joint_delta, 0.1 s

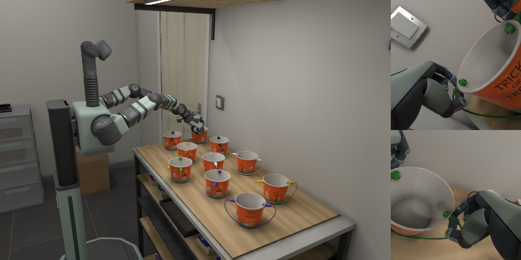R joints 114 -18 43 49 62 -12 24, 659 4 85, 15 17 -97, 78 -62 1, 1, tips 12 28 90, 15 46 92, 6 38 53, -9 36 47. L joints 110 19 36 64 -5 -2 -55, 739 110 87, 40 -17 -90, -75 50 -43, 1, tips 14 -29 90, 16 -47 92, 6 -38 53, -8 -36 47. Torso joints 704. Base. Camera -172 -1449 677, 46 83 -32, 88 -48 2

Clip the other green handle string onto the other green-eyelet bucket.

R505507503515494507498501t499499500i500501500m500500500r500500500 L497499499493492488496501t499501500i499499500m500500500r500500500 B500500500
